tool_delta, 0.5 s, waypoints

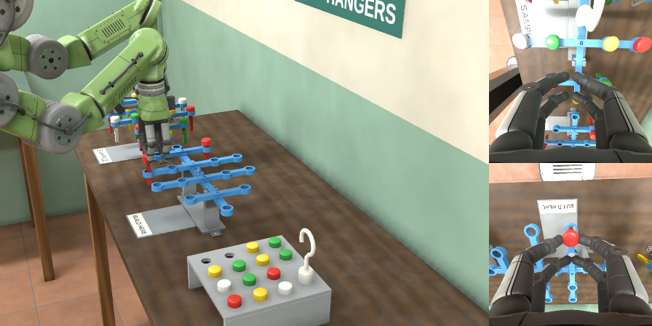R -215 597 1376, 0 100 0, -39 0 92, 20, tips 18 -17 147, 18 19 146, -18 9 144, -18 -7 143. L -265 574 1689, 0 100 0, 92 1 39, 3, tips 18 9 147, 18 -9 147, -18 -10 147, -18 10 147. Base. Camera 1584, 0 41 91, 100 0 0

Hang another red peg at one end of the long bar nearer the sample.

R500500524500500500485t500504498i500494499m500500500r500500500 L500500500500500500499i500500500m500500500r500500500 B500500500
